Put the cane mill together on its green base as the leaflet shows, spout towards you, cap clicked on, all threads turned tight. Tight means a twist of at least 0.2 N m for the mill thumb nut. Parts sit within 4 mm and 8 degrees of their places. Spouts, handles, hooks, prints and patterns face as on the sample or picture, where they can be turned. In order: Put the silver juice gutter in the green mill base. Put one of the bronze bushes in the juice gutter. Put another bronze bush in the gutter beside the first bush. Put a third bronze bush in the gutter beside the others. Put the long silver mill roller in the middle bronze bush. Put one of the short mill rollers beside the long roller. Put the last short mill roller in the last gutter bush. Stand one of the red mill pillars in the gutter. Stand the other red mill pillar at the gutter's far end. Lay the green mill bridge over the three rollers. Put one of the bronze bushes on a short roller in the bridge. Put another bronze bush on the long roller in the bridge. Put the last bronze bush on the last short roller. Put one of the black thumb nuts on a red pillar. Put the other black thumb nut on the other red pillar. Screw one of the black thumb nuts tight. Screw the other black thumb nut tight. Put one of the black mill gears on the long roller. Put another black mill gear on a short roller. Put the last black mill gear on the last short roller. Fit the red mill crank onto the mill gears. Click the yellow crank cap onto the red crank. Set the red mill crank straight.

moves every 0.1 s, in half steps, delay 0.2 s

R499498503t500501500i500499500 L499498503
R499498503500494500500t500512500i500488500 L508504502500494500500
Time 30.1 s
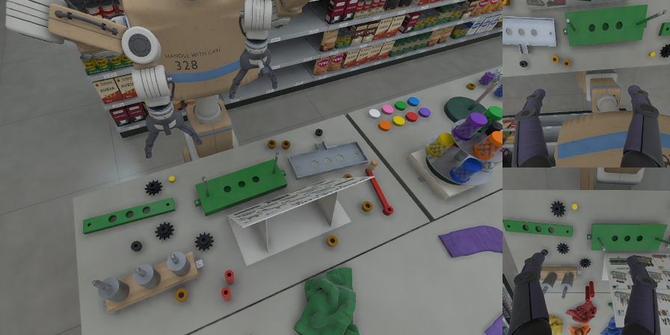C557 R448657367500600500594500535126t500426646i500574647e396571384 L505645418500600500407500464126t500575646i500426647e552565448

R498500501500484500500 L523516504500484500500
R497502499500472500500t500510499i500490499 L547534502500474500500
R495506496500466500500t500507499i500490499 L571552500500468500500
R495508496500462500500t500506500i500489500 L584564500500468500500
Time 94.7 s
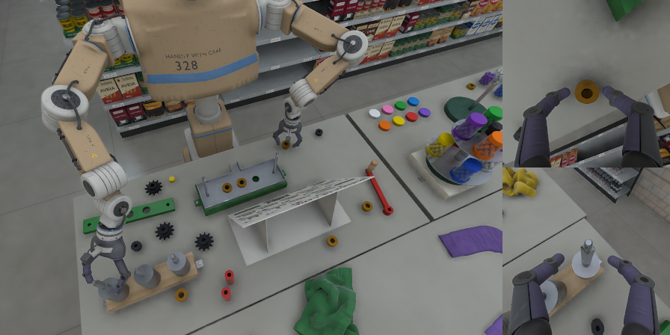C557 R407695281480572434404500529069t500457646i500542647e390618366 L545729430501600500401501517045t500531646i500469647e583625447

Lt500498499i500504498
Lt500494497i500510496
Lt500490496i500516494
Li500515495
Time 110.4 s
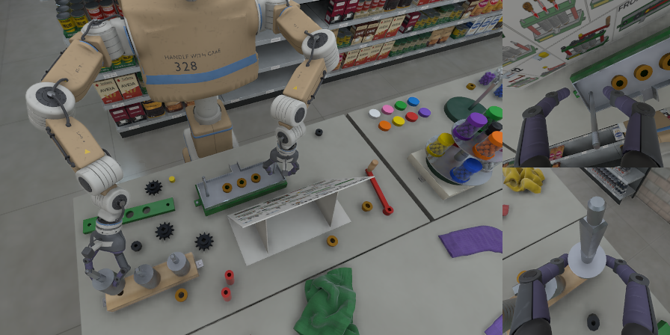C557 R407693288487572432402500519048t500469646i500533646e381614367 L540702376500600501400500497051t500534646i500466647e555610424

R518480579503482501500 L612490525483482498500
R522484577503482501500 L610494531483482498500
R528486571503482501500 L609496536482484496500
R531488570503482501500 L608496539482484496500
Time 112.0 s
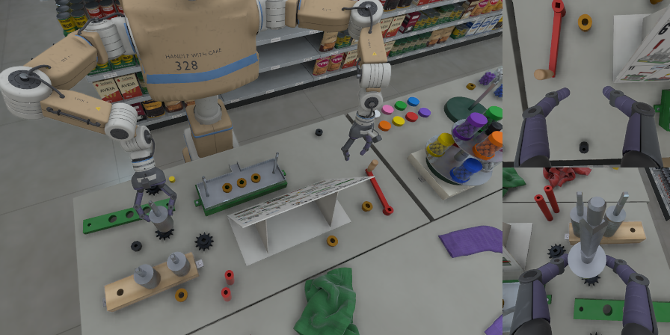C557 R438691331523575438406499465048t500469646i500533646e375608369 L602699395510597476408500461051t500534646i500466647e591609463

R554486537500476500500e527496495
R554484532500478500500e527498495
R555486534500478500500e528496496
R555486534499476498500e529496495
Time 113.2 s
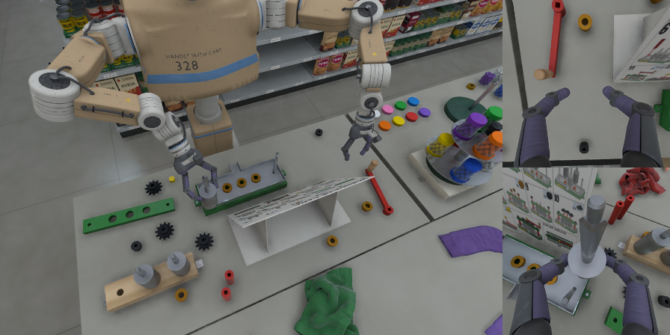C557 R473688351549575455433499426048t500468646i500533646e393608367 L602699395510597476408500461051t500534646i500466647e591609463

R546490546499478498500e530506500
R544490547499478498500e532504501
R542490552500478496500e530506500
R537494551498480496500e524502503
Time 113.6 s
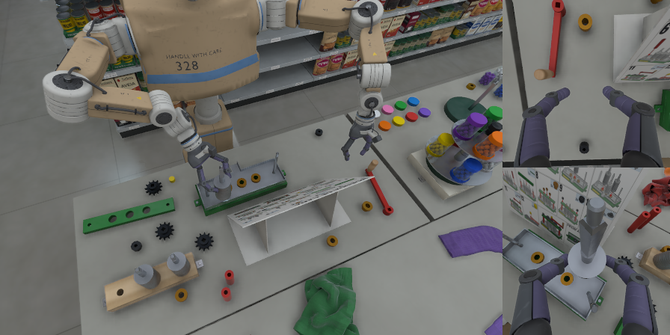C557 R485688361556574464447499415048t500469646i500533646e399609367 L602699395510597476408500461051t500534646i500466647e591609463

R533496553498480496500e524504503
R531502553498480496500
R528506551501480497500
R519510542501482497500
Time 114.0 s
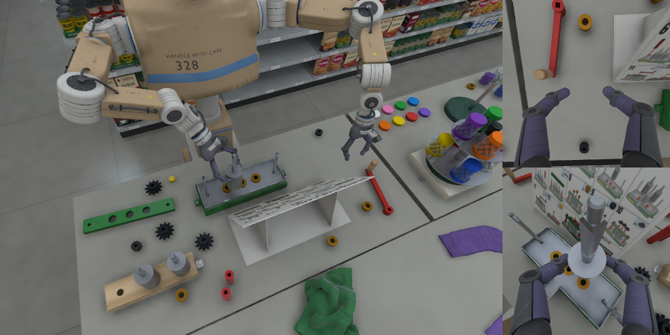C557 R493690372562573471459499409048t500468646i500533646e405610368 L602699395510597476408500461051t500534646i500466647e591609463

R512510530499484498500
R504512523499486498500
R501508515499490498500
R497504511499494498500
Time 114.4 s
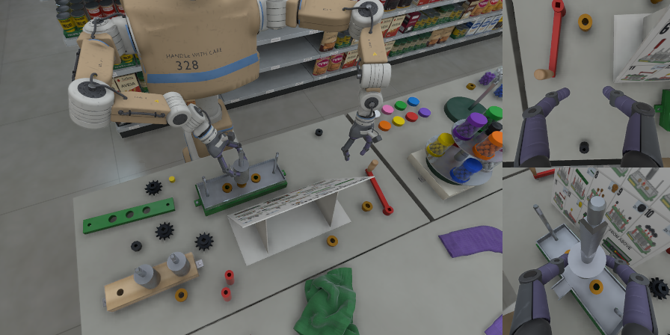C557 R496694377565572477468499405048t500469646i500533646e407615368 L602699395510597476408500461051t500534646i500466647e591609463

R497496506
hold
hold
hold
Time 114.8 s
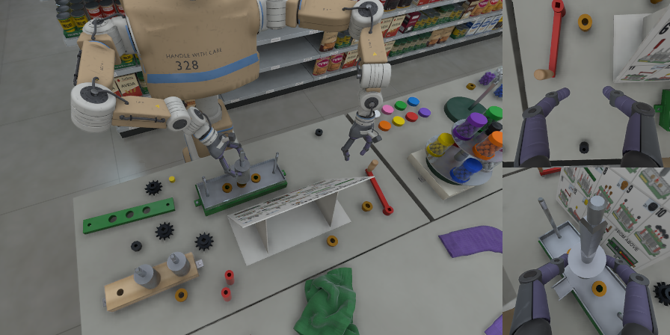C557 R497696378566572479471499404048t500469646i500533646e407617368 L602699395510597476408500461051t500534646i500466647e591609463

hold
hold
R492490502 L494494501
hold
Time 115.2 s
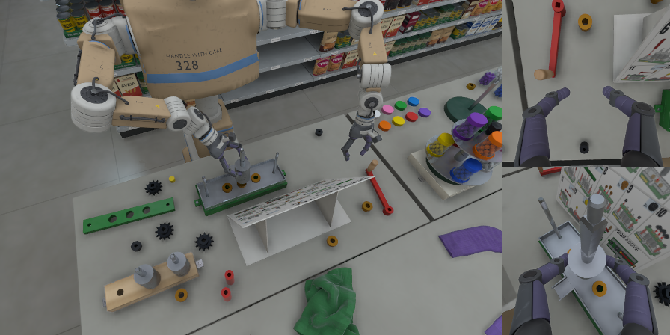C557 R497696378566572479471499404048t500469646i500533646e406617368 L602699395510597476408500461051t500534646i500466647e591609463

R492490502
hold
hold
hold
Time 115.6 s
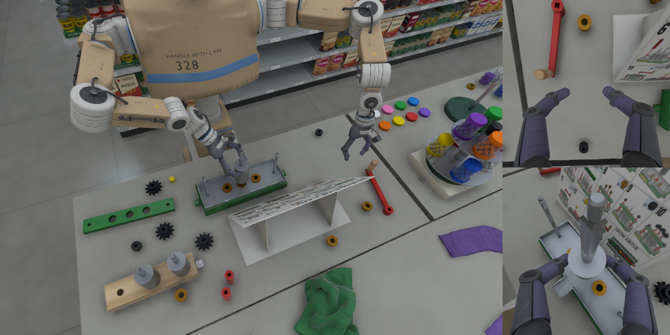C557 R496696378566572479471499404048t500469646i500533646e406617367 L602699395510597476408500461051t500534646i500466647e590609463

hold
hold
R496492502
R496496502
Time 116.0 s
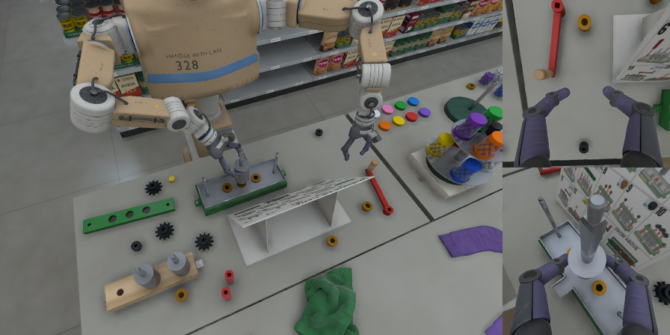C557 R496696378566572479471499404048t500469646i500533646e406617367 L602699395510597476408500461051t500534646i500466647e590609463

R495498503
R495496503
R495496503
R496496502
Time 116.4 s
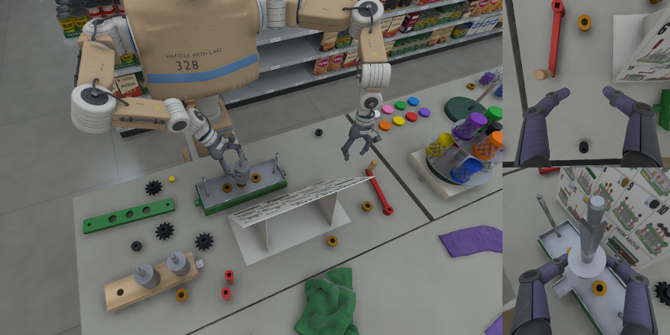C557 R496697378566572479471499404048t500469646i500533646e406618367 L602699395510597476408500461051t500534646i500466647e590609463

R495498503
R495498503
R495502503
R496502502
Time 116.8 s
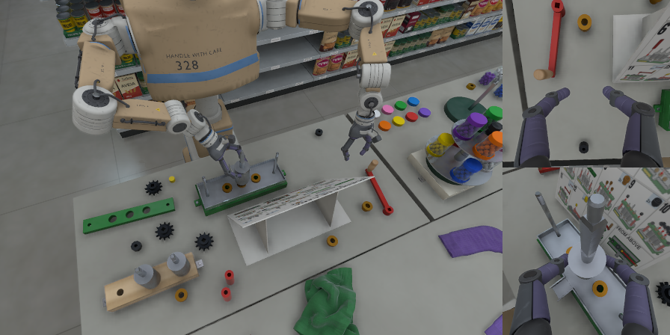C557 R496699378566572479471499404048t500469646i500533646e406620367 L602699395510597476408500461051t500534646i500466647e590609463

R495498503
hold
R495490503
hold
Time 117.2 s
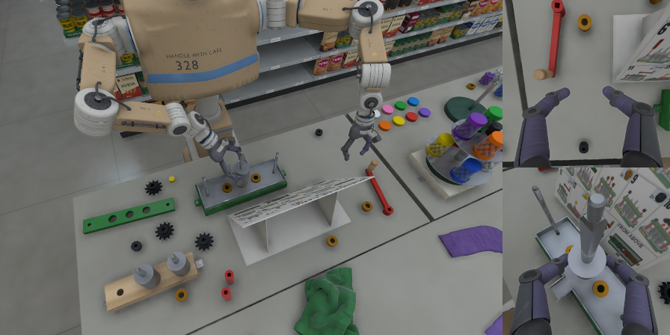C557 R496701378566572479471499404048t500469646i500533646e406621368 L602699395510597476408500461051t500534646i500466647e590609463

hold
R496492502
R496496500500500500500
R496502500
R496504502
R496504502500498500500
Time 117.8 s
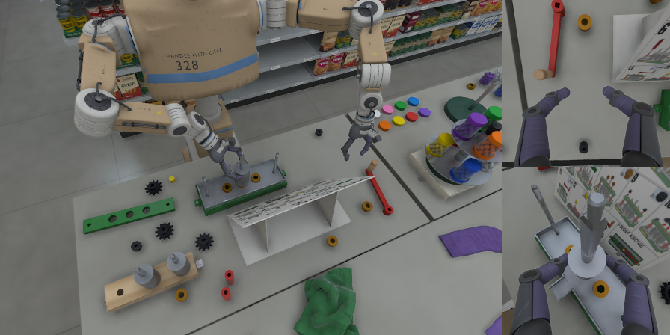C557 R496702378566572479471499404048t500469646i500533646e406622368 L602699395510597476408500461051t500534646i500466647e590609463

R496502502
R495498503500500500500
hold
R495490503
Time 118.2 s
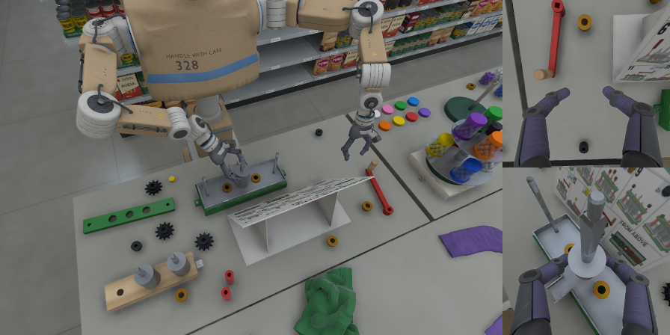C557 R497704378566572480471499404048t500469646i500533646e407624368 L602699395510597476408500461051t500534646i500466647e590609463

hold
R496498502t500527491i500460485
Rt500510498i500485497
Rt500499500i500501500
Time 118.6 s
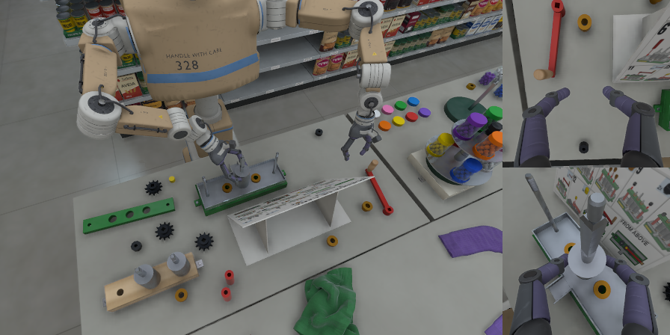C557 R497705378566572479471499404048t500469646i500533646e407624368 L602699395510597476408500461051t500534646i500466647e590609463

Rt500497500i500503500
Rt500495500i500504500
Rt500492500i500506500
Rt500494500
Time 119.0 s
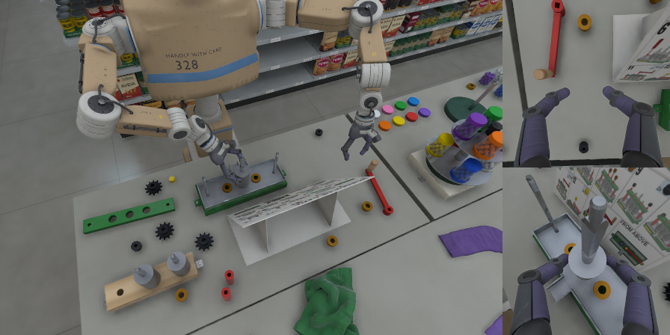C557 R497704378566572479471499404055t500465646i500537647e407624368 L602699395510597476408500461051t500534646i500466647e590609462

Ri500502500
hold
L496496502
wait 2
R496466502t500498500i500502500
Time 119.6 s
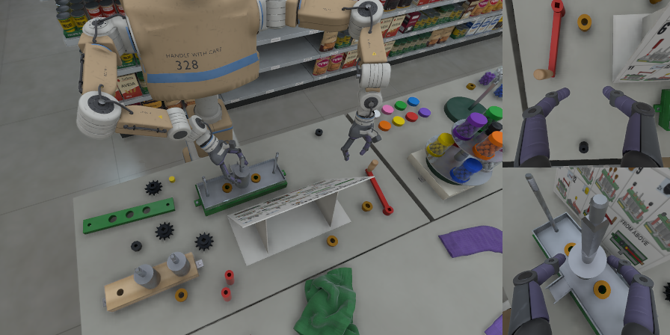C557 R496704378566572479471499404065t500459646i500541647e407624368 L602699395510597476408500461051t500534646i500466647e590609462

R491434500
R469418494502504504500
R442426486504510507500
R417444470502512508500e440436499
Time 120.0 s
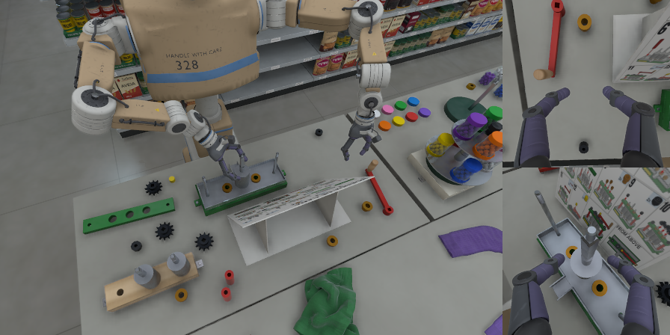C557 R493692377565573479469500405068t500458646i500542647e404616367 L602699395510597476408500461051t500534646i500466647e590609462

R406468458502512508500
R404478441504512507500
R412478430504512507500
R422474420503510505500
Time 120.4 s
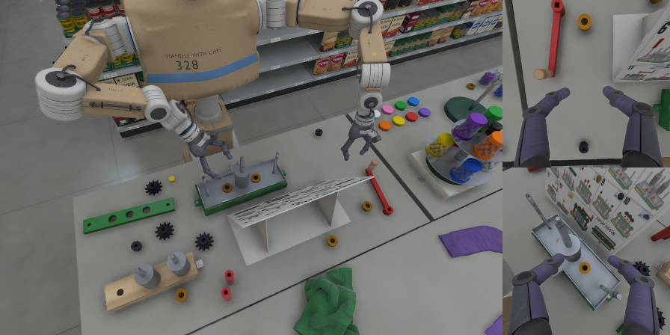C557 R477686369560576475462500407068t500458646i500542647e389606367 L602699395510597476408500461051t500534646i500466647e590609462

R431470415501508506500
R439468408501508506500
R445466407503510505500e465480515
R448464405502510504500e477480512
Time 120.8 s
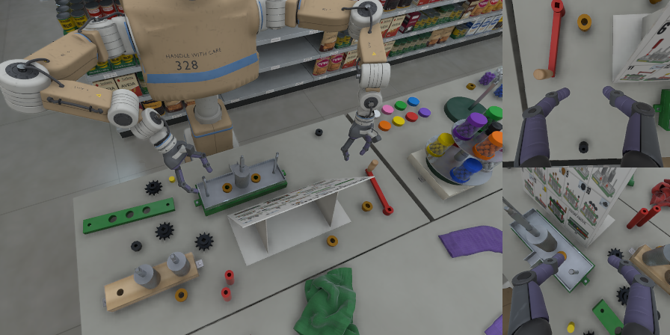C557 R462681349555579473456500410068t500457646i500542647e373603370 L602699395510597476408500461051t500534646i500466647e590609463

R449466402502508504500
R452468403502506504500
R451470402502508504500
R450474400500508504500
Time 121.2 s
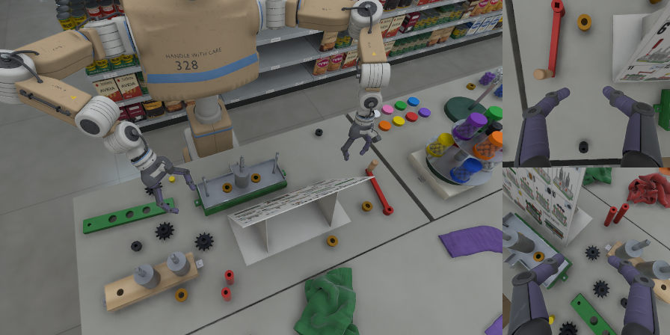C557 R452674328551581472451501413068t500457646i500542647e368600372 L602699395510597476408500461051t500534646i500466647e590609463

R450480404500508504500
R446490402500508504500
R444502405502510504500
R442522411502510504500
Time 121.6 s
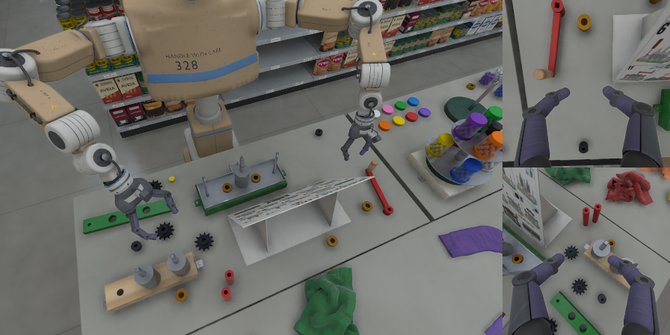C557 R443672310548583471447500415068t500457646i500542647e371600372 L602699395510597476408500461051t500534646i500466647e590609463

R442542418500510504500
R447564436499508503500
R456580453499508503500
R471584472499506503500
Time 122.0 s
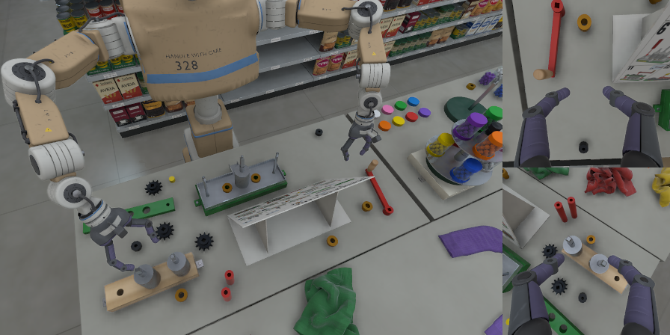C557 R432680293544584470443501418068t500457646i500542647e380606368 L602699395510597476408500461051t500534646i500466647e590609463

R483578486499506503500
R492546498
hold
hold
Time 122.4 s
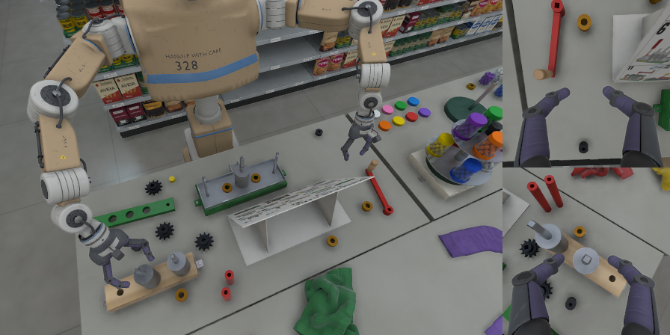C557 R428695289542585469440500420068t500457646i500542647e385617366 L602699395510597476408500461051t500534646i500466647e590609463

hold
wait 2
R500498504
R501498506
hold
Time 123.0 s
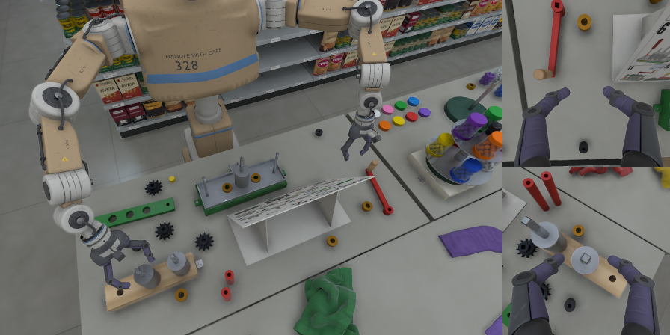C557 R427695289542585468440500420068t500457646i500542647e385617366 L602699395510597476408500461051t500534646i500466647e590609463

hold
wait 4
R500514504
R500532504
R500542504
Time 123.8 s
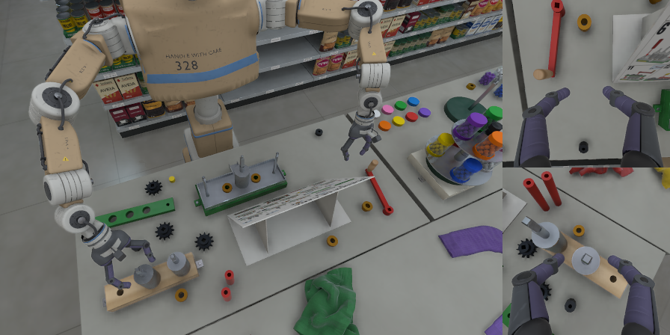C557 R428695289542585468440500420068t500457646i500542647e385617366 L602699395510597476408500461051t500534646i500466647e590609463

R497538504499500498500
R497532504
R497524504
R498512505500500500500
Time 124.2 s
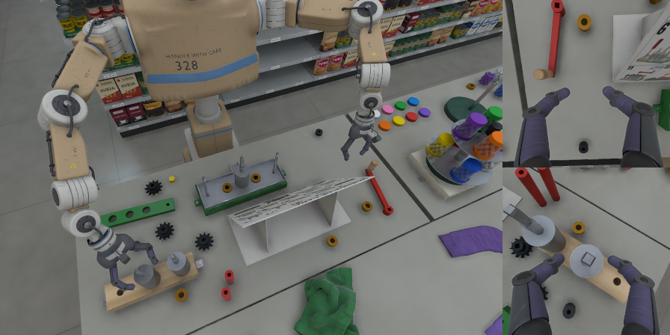C557 R428705289543585468440500420068t500457646i500542647e387624366 L602699395510597476408500461051t500534646i500466647e590609463

R498504505
hold
hold
hold
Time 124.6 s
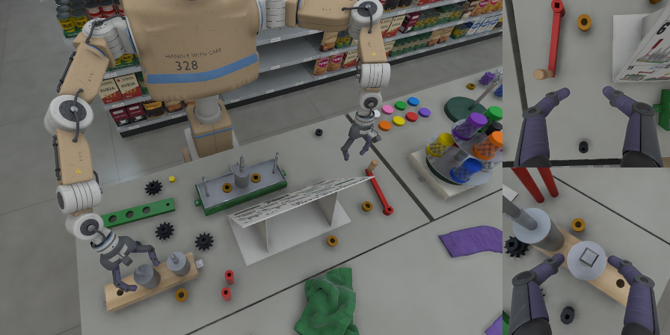C557 R428707289542585468440500420068t500457646i500542647e388626366 L602699395510597476408500461051t500534646i500466647e590609463

hold
hold
R496494505
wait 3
Rt500512500i500488500
hold
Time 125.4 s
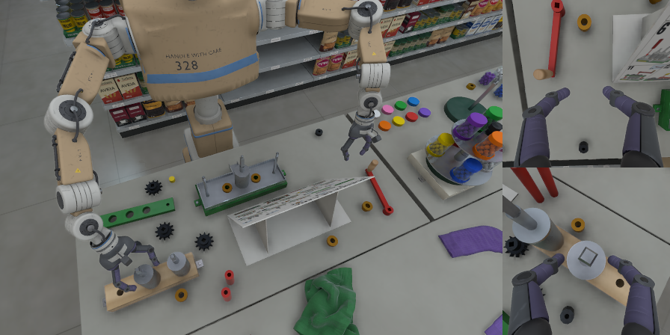C557 R428707289542585468440500420068t500457646i500542647e388626366 L602699395510597476408500461051t500534646i500466647e590609463

Rt500512500i500488500
Rt500502500i500496499
Rt500515496i500477493
Rt500528490i500460483
Rt500534486i500452477
Ri500453478
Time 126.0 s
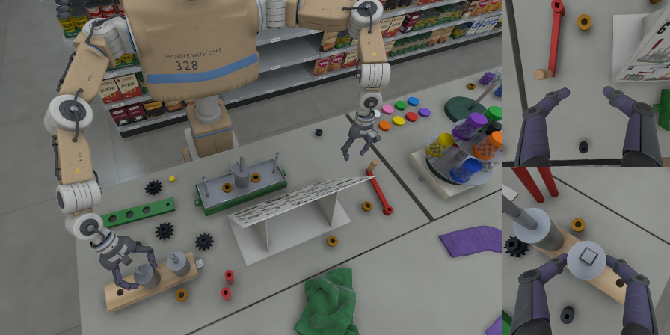C557 R428707289543585468440500420050t500467646i500533646e388626366 L602699395510597476408500461051t500534646i500466647e590609463

Rt500535486i500451477
Ri500451476
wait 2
R498490505
R498486505
R498480505
R497474504
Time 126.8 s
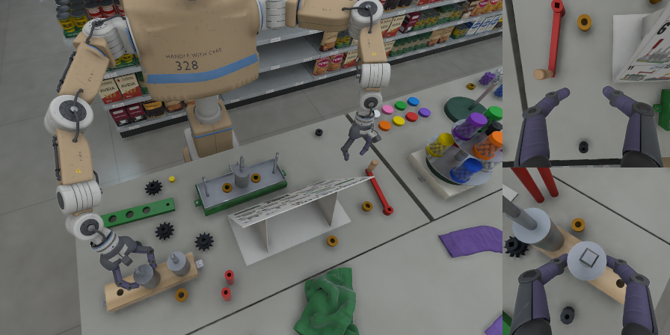C557 R428707289542585468440500420048t500468645i500533646e388625366 L602699395510597476408500461051t500534646i500466647e590609463

R497470504
R500468504
R499474507
R498472508
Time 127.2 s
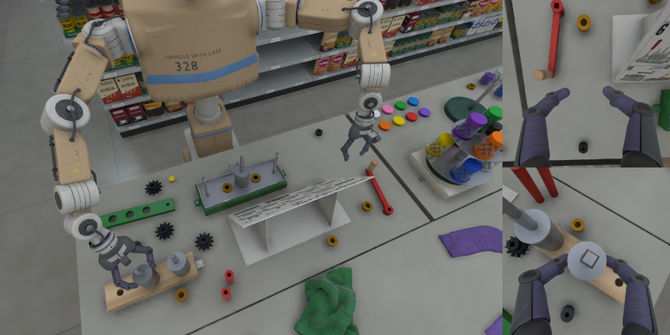C557 R428704289542585469440500420048t500468645i500533646e387623366 L602698395510597476408500461051t500534646i500466647e591609463

hold
hold
hold
hold
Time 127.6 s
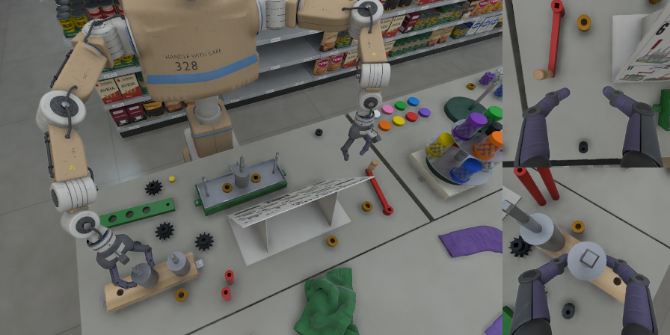C557 R428702289542585468440500420048t500468645i500533646e386622366 L602698395510597476408500461051t500534646i500466647e591609463

hold
hold
R499486507
R500486509
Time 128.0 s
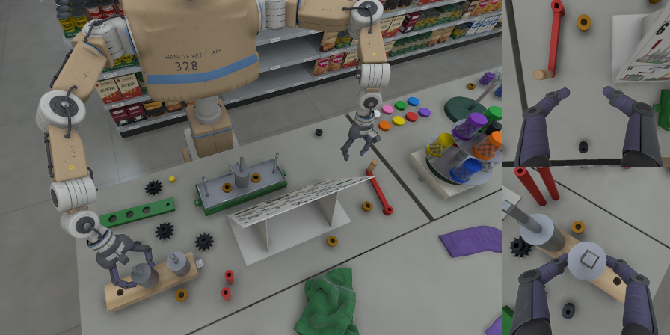C557 R428702289542585468440500420048t500468645i500533646e386622366 L602698395510597476408500461051t500534646i500466647e591609463

hold
R499486507
hold
hold
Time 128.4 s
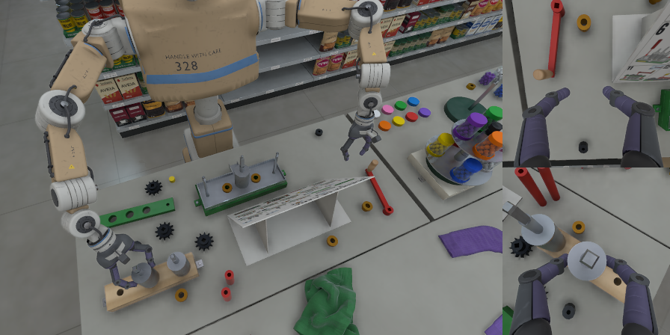C557 R428702289542585468440500420048t500468645i500533646e386621366 L602698395510597476408500461051t500534646i500466647e591609463

hold
hold
hold
R499480507
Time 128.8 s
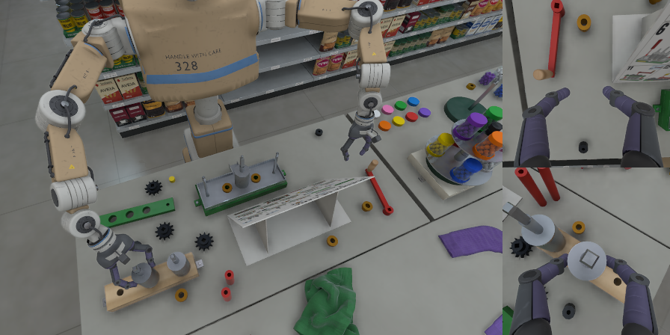C557 R428702289542585468440500420048t500468645i500533646e386621366 L602698395510597476408500461051t500534646i500466647e591609463

R498470508
R499456510
R498450513
R501448522
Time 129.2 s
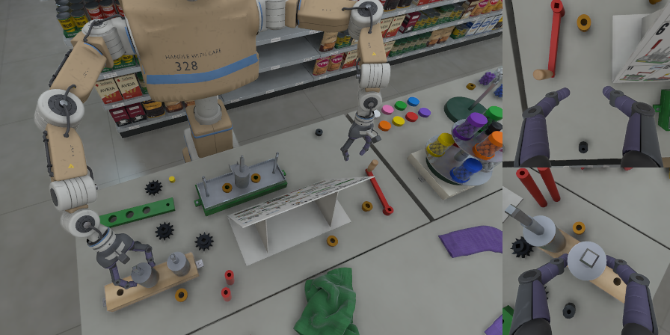C557 R428699289542585468440500420048t500468645i500533646e384619366 L602699395510597476408500461051t500534646i500466647e591609463

R500454534
R503460551500500500500
R504464562500502500500
R512468576501504502500
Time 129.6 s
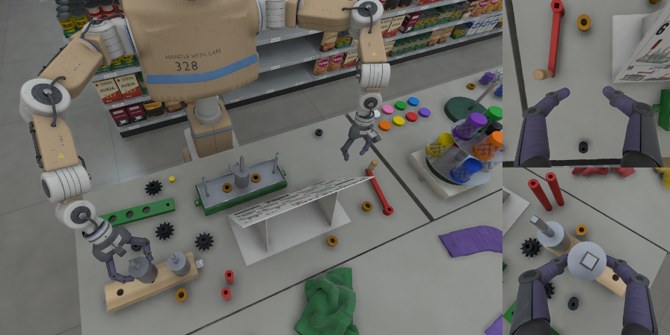C557 R428693293542585468440500420048t500468645i500533646e377611368 L602699395510597476408500461051t500534646i500466647e591609463

R517472586
R528476589503502501500
R536478587
R545482583503500501500
